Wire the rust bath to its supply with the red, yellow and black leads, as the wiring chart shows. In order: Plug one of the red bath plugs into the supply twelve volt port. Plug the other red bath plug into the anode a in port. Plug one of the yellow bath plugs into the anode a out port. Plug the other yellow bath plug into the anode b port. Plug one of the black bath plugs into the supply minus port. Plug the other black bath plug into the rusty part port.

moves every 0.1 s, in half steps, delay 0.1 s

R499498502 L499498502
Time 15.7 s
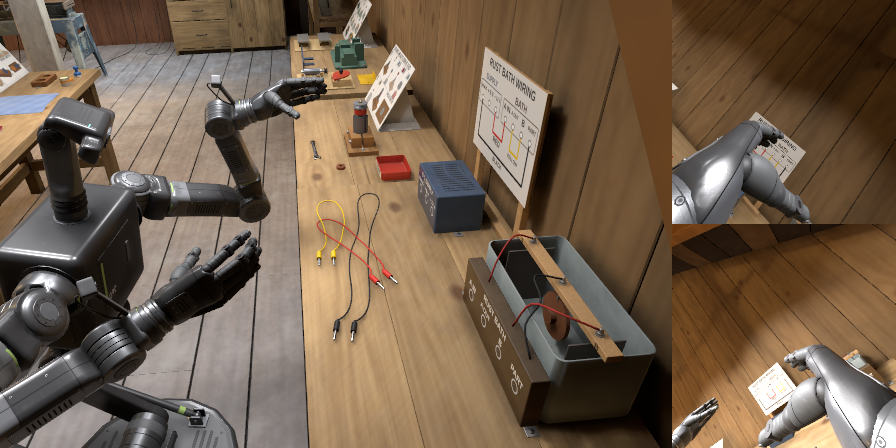C534 R445622416528491595586457471096t515488623i521606624m504606625r487607622l472604602e355647326 L475599528588500452455536418096t515512623i521394624m504394625r487393622l472396602e428683557

R497494500 L496494502
R494482501e497488500 L494482501e504492476
R493468503e498478499 L492468501e505482462
R493454503500500497500e503476500 L493454500500500497500e498472457
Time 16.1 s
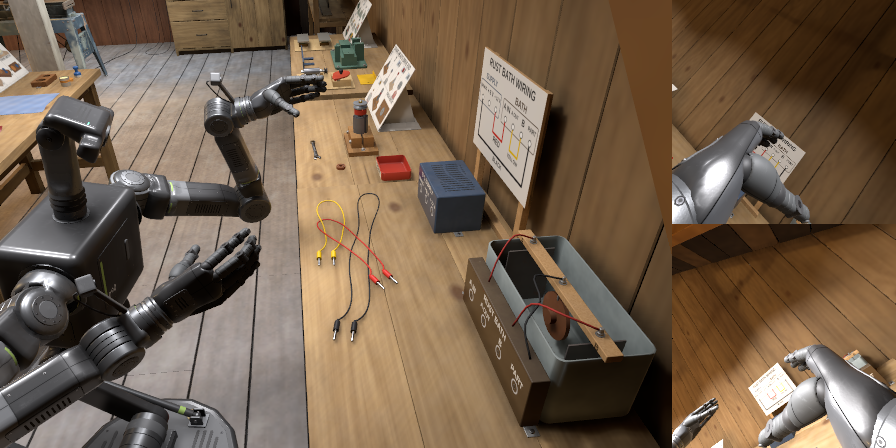C534 R445620416528490595585457471096t515488623i521606624m504606625r487607622l472604602e355646326 L475597528587500452455536418096t515512623i521394624m504394625r487393622l472396602e428682556

R497450500e508490499 L494448501e498462462
R498438499e513510499 L498438503e502450460
R498446499e512506501 L499446502e499454467
R498448503e509486501 L500452500e494458474
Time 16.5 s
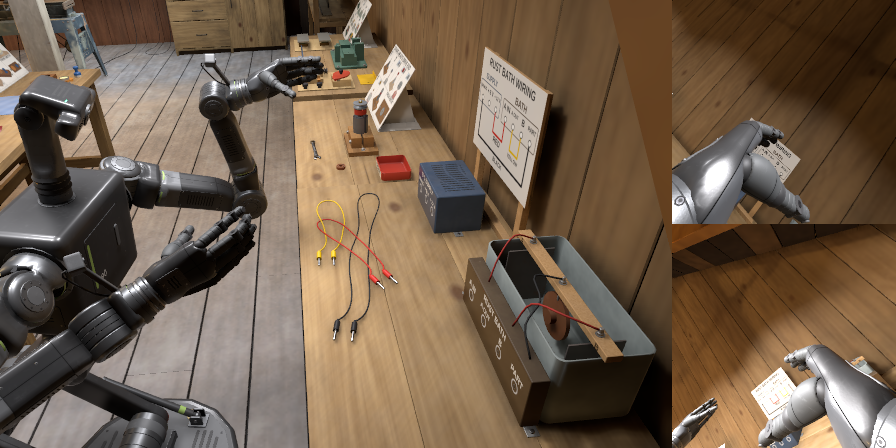C534 R444609415528490595585457471096t515488623i521606624m504606625r487607622l472604602e356644325 L474586529588499452455537418096t515512623i521394624m504394625r487393622l472396602e428674547

R500458503e503468502 L500458503e491462479
R499454504e502462501 L500456503e492462480
R500458503e499460502 L500458503e491462481
R500458503e499460502 L500460503e492464480
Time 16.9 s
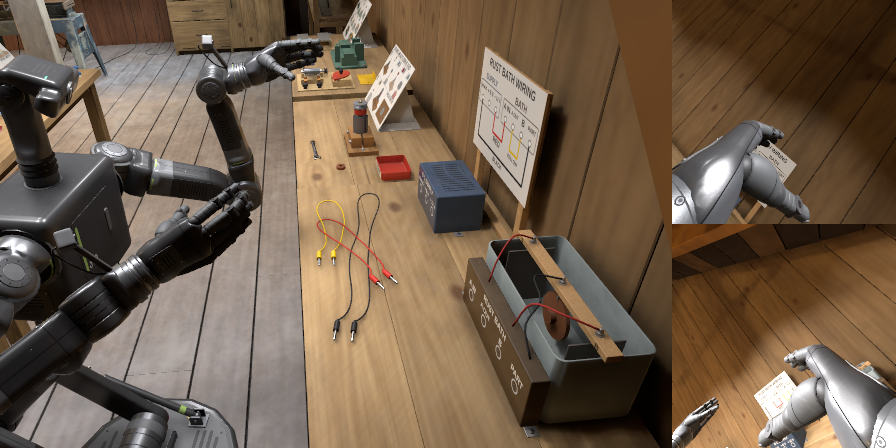C534 R444600416528490596585456471096t515488623i521606624m504606625r487607622l472604602e357639326 L474577528588499452455537418096t515512623i521394624m504394625r487393622l472396602e427666542

R502458501e499460502 L500460503e492462480
R500454503e499456502 L502456501e496458478
R500460503e499458502 L502460501e495462479
R499460502e497458500 L500460503e495462479
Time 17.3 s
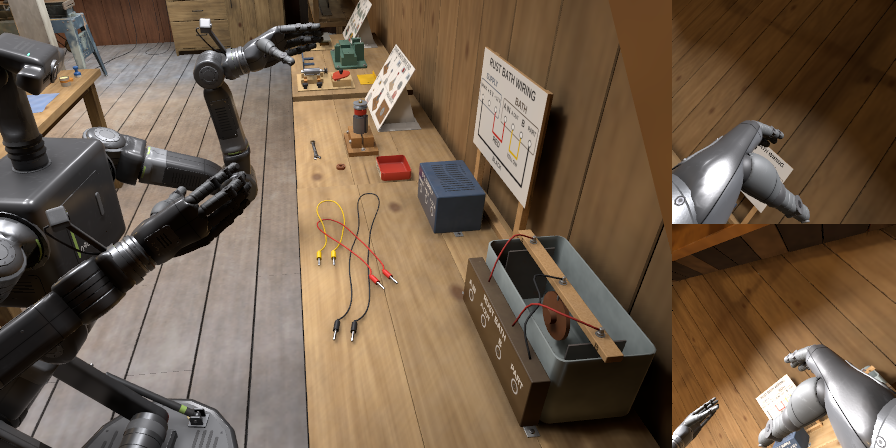C534 R445591416528490596585457471096t515488623i521606624m504606625r487607622l472604602e357630326 L475568528588499452455536418096t515512623i521394624m504394625r487393622l472396602e426658538

R502460501e497458500 L500460503499500502500e496460478
R502458501e499456502 L500458503e498458474
R502462501499500502500e499458502 L502464501e495464472
R500472503e496462499 L502474501e493474471
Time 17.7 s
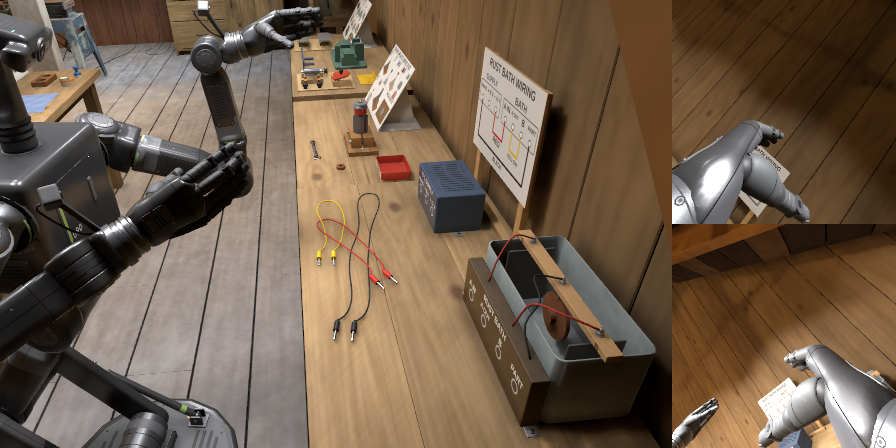C534 R445583416528490596585456471096t515488623i521606624m504606625r487607622l472604602e357622326 L475560528588500452455536418096t515512623i521394624m504394625r487393622l472396602e425650534

R500484503e497476500 Le496486475
hold
hold
L498494503
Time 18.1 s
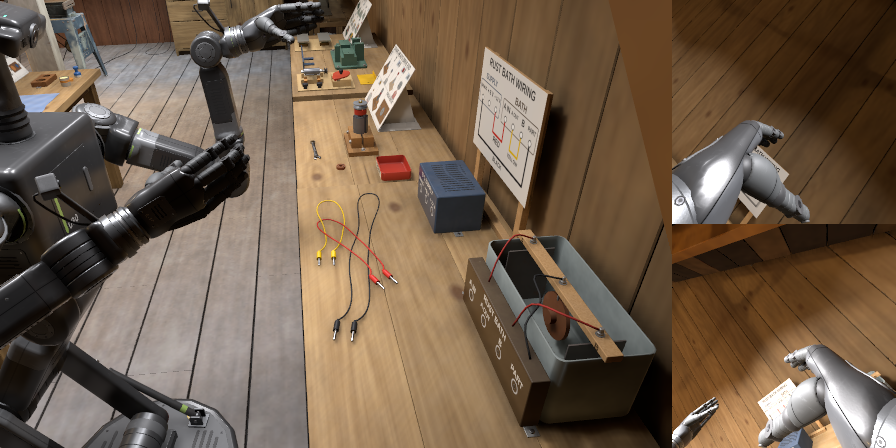C534 R445581416528491596586457471096t515488623i521606624m504606625r487607622l472604602e357617326 L476559528588500452455536418096t515512623i521394624m504394625r487393622l472396602e424647529

hold
hold
hold
Li499500500m500510500r500504501
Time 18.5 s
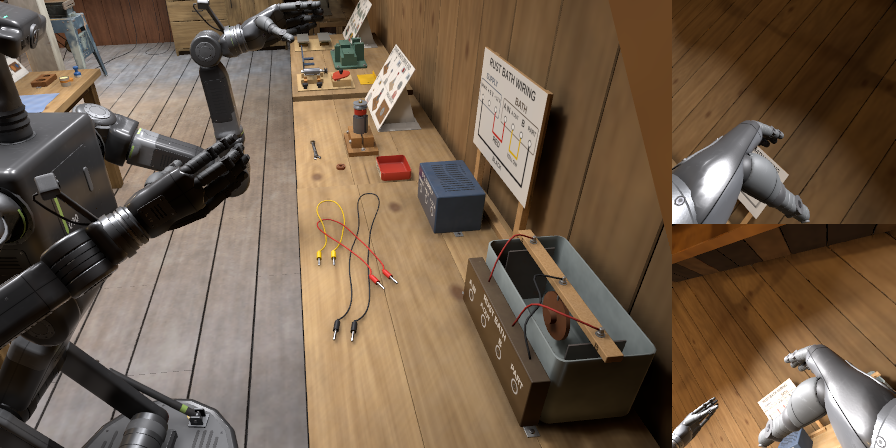C534 R445581416528491596586457471096t515488623i521606624m504606625r487607622l472604602e357617326 L475558528588500452455536418096t515512623i521394624m504394625r487393622l472396602e424647529

Li497500500m500534493r500524499l501512505
Li495500500m501555471r501558481l505543504
Li495500500m502549457r502559455l507563480
Lm502527462r502538451l505550456
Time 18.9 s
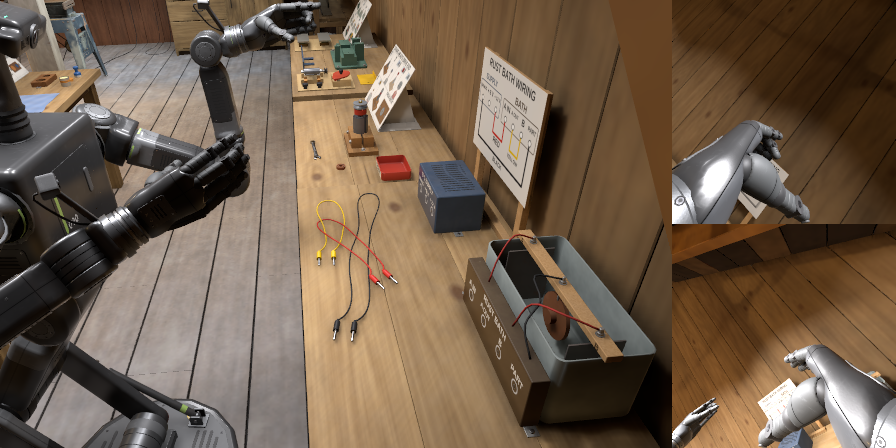C534 R445581416528491596585457471096t515488623i521606624m504606625r487607622l472604602e357617326 L475558528588500452455536418079t515512623i517395624m505441608r488438613l475425609e424647529

Lm501508480r502511468l503522458
Lm501502493
Lm500500495
Lm500500496r500500498l501500498 B501500499
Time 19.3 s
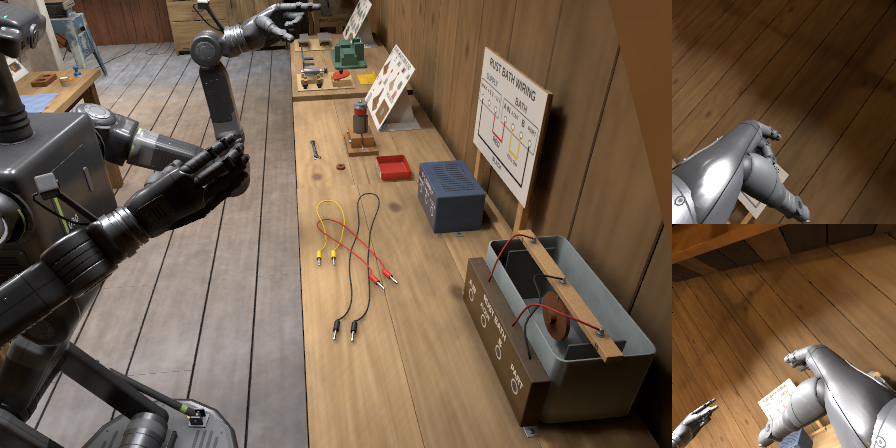C534 R445581416528491596585457471096t515488623i521606624m504606625r487607622l472604602e357617326 L475558528588500452455536418072t515512623i515395624m506457578r490461571l479462563e424647529

Lr500500498l500500498 B507499496
Lr500500498l500500498 B519496489
R504500501 Lr500500498 B532493482
Lr500500498l500500499 B543490475
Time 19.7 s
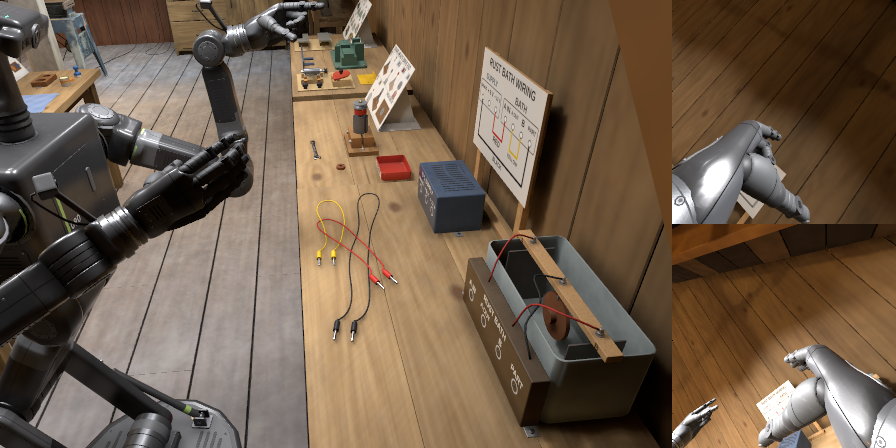C534 R447580413530491595585456469096t515488623i521606624m504606625r487607622l472604602e358617326 L479557525587499450454536419072t515512623i515395624m506457575r490461569l479462561e428647527

Ll500499499 B550489470
Lr500499499 B556487467
B558487466
Lr500499499 B557487466
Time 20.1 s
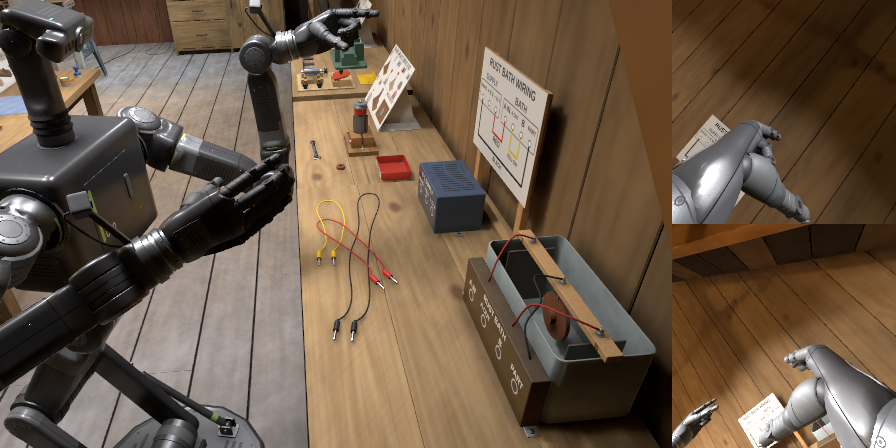C534 R466581398538491592582457462096t515488623i521606624m504606625r487607622l472604602e367617320 L508558507582500443446536424072t515512623i515395624m506457575r490460567l479461560e453647515

B553488468
B546489473
B536492479
L491496506 B524495485
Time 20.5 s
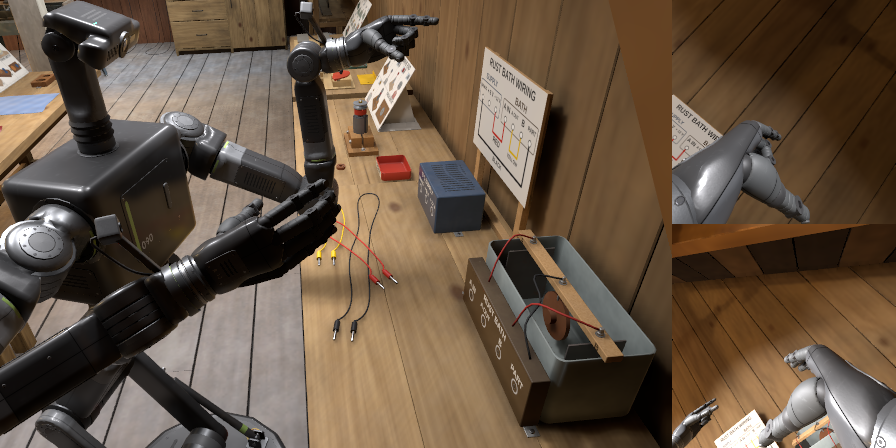C534 R481581381546491588578457455096t515488623i521606624m504606625r487607622l472604602e375617312 L532558486577500436440536429072t515512623i515395624m506457575r490460566l479461560e479646499

B512497493
hold
hold
hold
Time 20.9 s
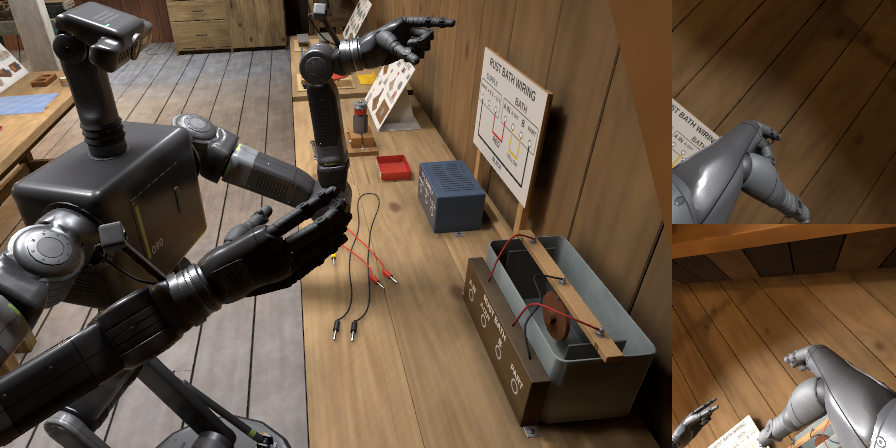C534 R482581378548491588577457453096t515488623i521606624m504606625r487607622l472604602e377616310 L536558482575500434439536430072t515512623i515395624m506457575r490460566l479461560e487646494

hold
hold
hold
hold
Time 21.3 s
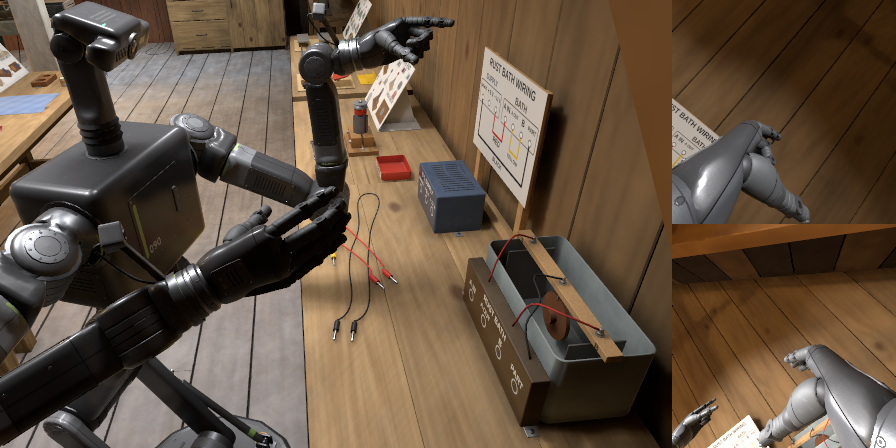C534 R483581378548491587577457453096t515488623i521606624m504606625r487607622l472604602e378617310 L536558482575500434439536430072t515512623i515395624m506457575r490460566l479461560e486647494

hold
hold
L498496503t500497501i500508502e501498508
L500494503t500492502i500514502e503496517
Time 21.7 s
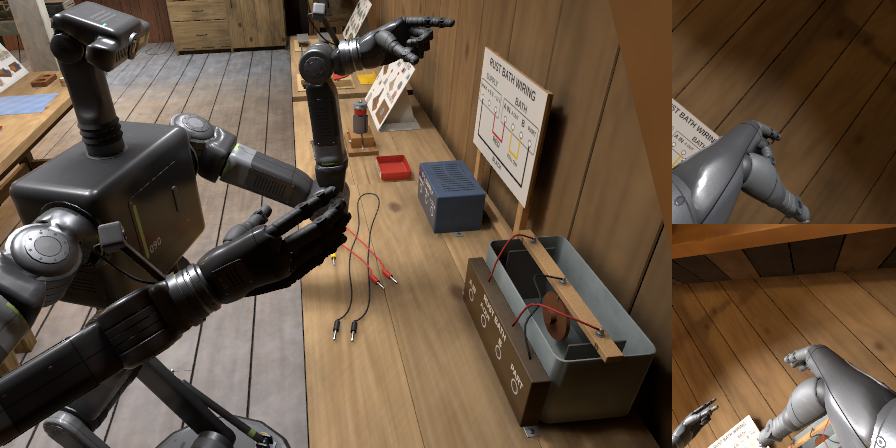C534 R483581378548491587577457453096t515488623i521606624m504606625r487607622l472604602e378617310 L536558482575500434439536430072t515512623i515395624m506457575r490460566l479461560e486647494

Lt500489501i500516497e502496514
Lt500488500i500512493
Lt500491498i500504496
Lt500491493i500503495
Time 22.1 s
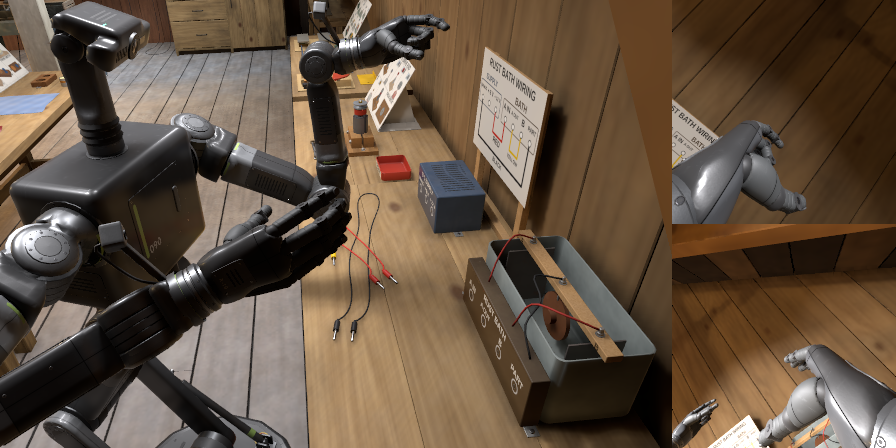C534 R483581378548491587577457453096t515488623i521606624m504606625r487607622l472604602e378617310 L536557482575500434439536430049t515499624i515414620m506457575r490460566l479461560e487646496

Lt500494493
Lt500496494
Lt500498499i500501500m500500499l500500499
L498498506t498499498i500499499
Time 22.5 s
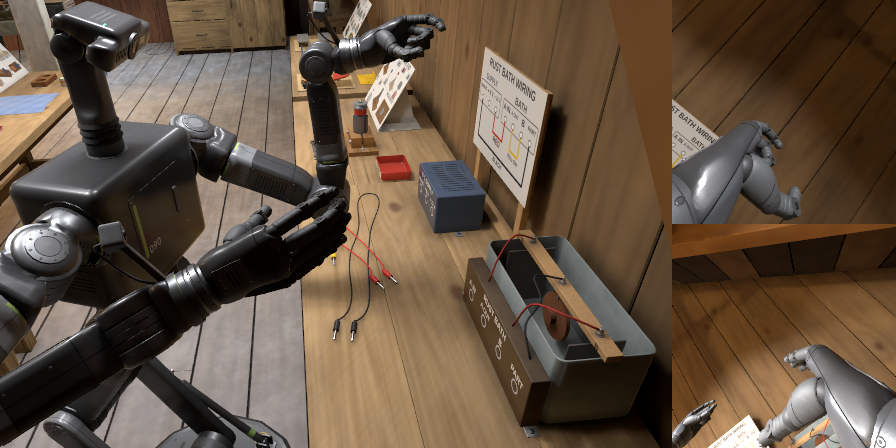C534 R483581378548491587577457453096t515488623i521606624m504606625r487607622l472604602e378617310 L536557482575500434439536430040t516491617i515416617m506457575r490460566l479461560e487646496

hold
Lt500500498i500499499
hold
hold
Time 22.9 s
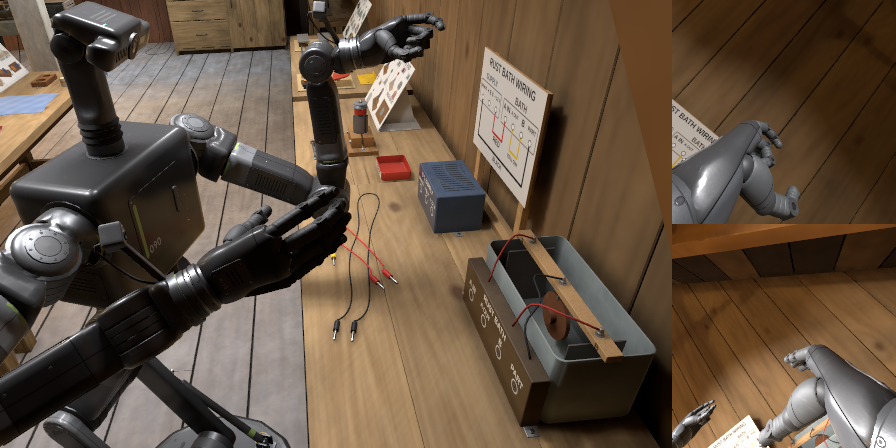C534 R483581378548491587577457453096t515488623i521606624m504606625r487607622l472604602e378617310 L536557482575500434439536430039t514490615i515416616m506457574r490460566l479461559e487646496

hold
L502508504502500501500
L507522507502498504500e493516517
L513542509504496508500e488526528
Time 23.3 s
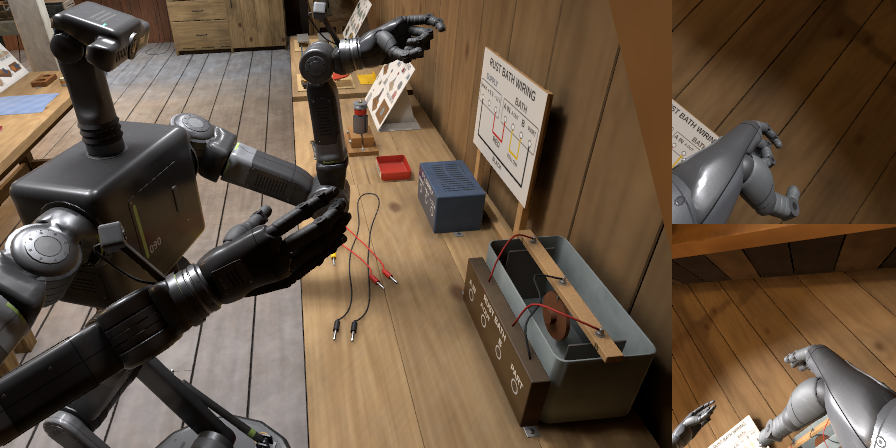C534 R483581378548491587577457453096t515488623i521606624m504606625r487607622l472604602e378617310 L537559482575501434439536430039t515490615i515416616m506457574r490460566l479461559e487646496

L516558511506496512500e481536538
L520576514510496514500e472546547
L520592517510496517500e464552558
L519610518513496519500e455556568
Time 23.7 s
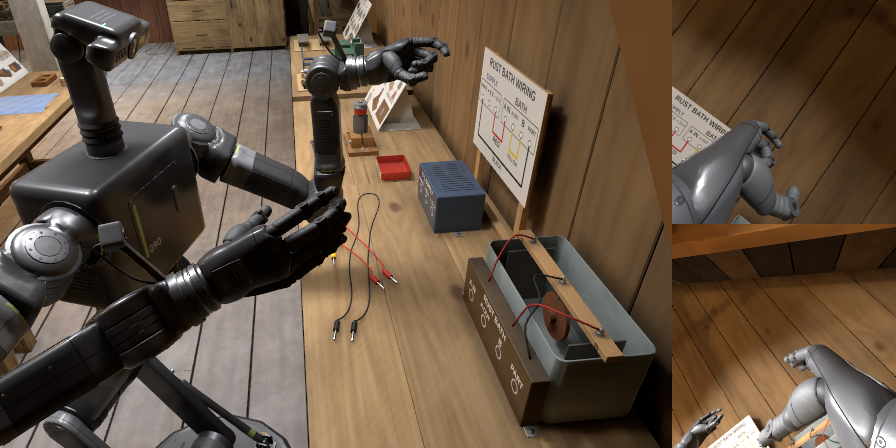C534 R483581378548491587577457453096t515488623i521606624m504606625r487607622l472604602e378617310 L540572484577510437438535430039t515490615i515416616m506457574r490460566l479461559e483653504

L516622519516496523500e446556577
L511632520519496525500e436552584
L502644521521498529500e425546589
L492652521523498530500e417538593
